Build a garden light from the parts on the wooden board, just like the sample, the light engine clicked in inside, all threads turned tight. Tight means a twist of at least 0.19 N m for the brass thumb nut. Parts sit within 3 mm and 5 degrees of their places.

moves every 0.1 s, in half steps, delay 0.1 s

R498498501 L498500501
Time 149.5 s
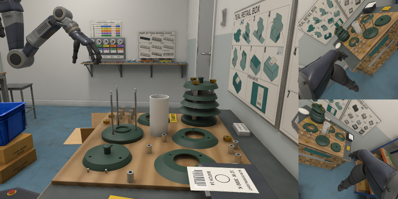C514 R392495399500600500593500465096t515488623i521606624m504606625r487607622l472604602e317481361 L426523507500600500406500535096t515512623i521394624m504394625r487393622l472396602e344520523

B501498503
B503494509
B506488519
B510482528
B514476537
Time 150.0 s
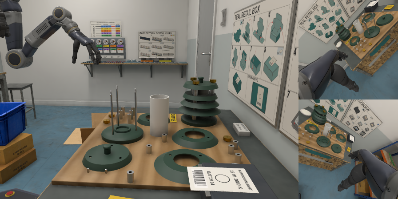C514 R396495399500600500595500468096t515488623i521606624m504606625r487607622l472604602e320481358 L426523508500600500405500532096t515512623i521394624m504394625r487393622l472396602e343520521

L499498496 B517470545
B519465553
B522462559
B525459565
R498500501 B527455570
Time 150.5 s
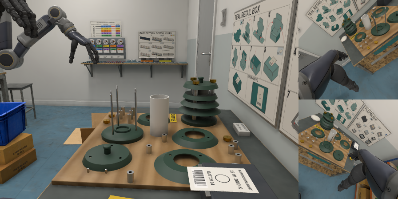C514 R415495398500600500599500488096t515488623i521606624m504606625r487607622l472604602e347481345 L422522511500600500401500512096t515512623i521394624m504394625r487393622l472396602e339520509

B528453575
B529451578
B530450579
B531450579
B530450579
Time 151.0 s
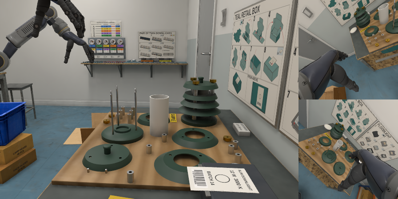C514 R442495405500600500599500517096t515488623i521606624m504606625r487607622l472604602e391481334 L416522515500600500401500483096t515512623i521394624m504394625r487393622l472396602e337520489

B529451577
B528453574
B527455571
B525458566
B522462560
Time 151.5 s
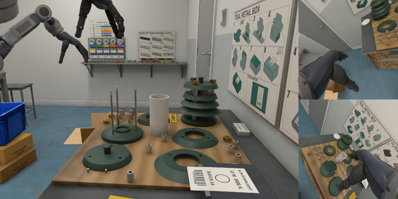C514 R466496419500600500590500544096t515488623i521606624m504606625r487607622l472604602e438481337 L410522517500600500410500456096t515512623i521394624m504394625r487393622l472396602e341520470

B520466553
B517470546
B513476537
B510482529
B507487520
